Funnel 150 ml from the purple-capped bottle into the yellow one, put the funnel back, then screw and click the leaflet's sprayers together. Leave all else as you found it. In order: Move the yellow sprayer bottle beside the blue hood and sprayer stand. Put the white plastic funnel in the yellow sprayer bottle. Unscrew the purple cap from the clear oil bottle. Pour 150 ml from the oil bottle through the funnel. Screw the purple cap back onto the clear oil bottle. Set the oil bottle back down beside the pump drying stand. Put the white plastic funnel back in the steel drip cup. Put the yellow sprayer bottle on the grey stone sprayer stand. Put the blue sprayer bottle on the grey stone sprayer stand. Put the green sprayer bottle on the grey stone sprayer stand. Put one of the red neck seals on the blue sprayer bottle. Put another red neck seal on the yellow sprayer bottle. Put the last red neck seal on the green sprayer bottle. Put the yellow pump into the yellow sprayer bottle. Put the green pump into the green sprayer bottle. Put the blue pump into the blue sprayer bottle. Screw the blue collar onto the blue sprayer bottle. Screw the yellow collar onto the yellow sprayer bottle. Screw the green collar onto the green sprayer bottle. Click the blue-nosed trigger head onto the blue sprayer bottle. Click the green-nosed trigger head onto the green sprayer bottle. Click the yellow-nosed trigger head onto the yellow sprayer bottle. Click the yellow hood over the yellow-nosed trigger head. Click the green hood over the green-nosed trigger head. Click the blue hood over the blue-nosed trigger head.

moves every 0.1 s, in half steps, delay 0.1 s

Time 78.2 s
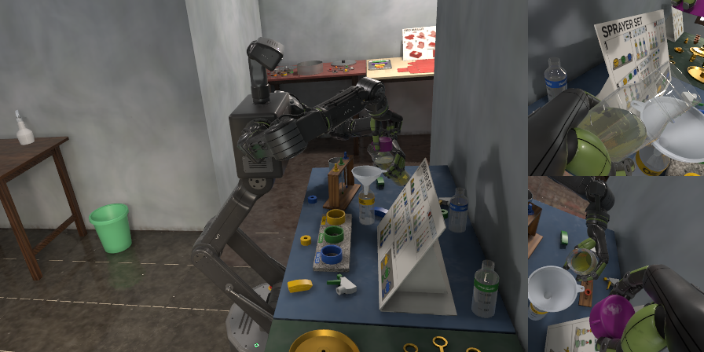C524 R578623570499600501568500573047t515516624i524578625m506579625r490543556l478542551e502588510 L586663606442568455440501580026t515481625i521438623m504442622r488439621l472423608e565656711

R495508433499562502500
R495506433497562501500
R495508433498560499500 Li500511498r500501499
R496508439500556500500
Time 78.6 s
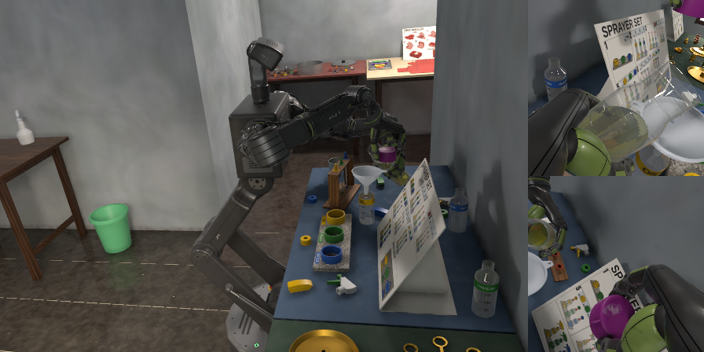C524 R577626555500600500594500535047t515516624i524578625m506579625r490543556l478542551e492591506 L586663606442568455440501580026t515481625i521438623m504442622r488436622l472423608e565656711

R496506449499548502500
R496502463497536501500 Li499513496r500503499l499502501
R496500481498522499500e493498500
Re496492502 Lr500500501l500503500
